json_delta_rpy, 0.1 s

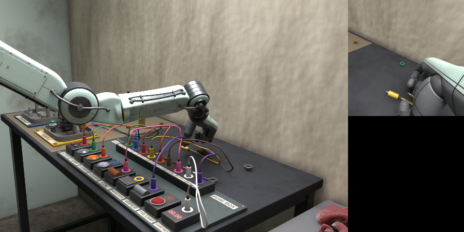R 693 -434 32, 11 35 -93, 94 -35 -2, 20, tips 22 29 129, 23 84 130, 8 52 89, -13 48 80. Base. Camera -471 -829 476, 89 36 -27, 38 -93 2

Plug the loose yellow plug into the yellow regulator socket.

{"arm": {"position": {"x": 0.1, "y": 0.3, "z": -0.8}, "grip": 0.18}}
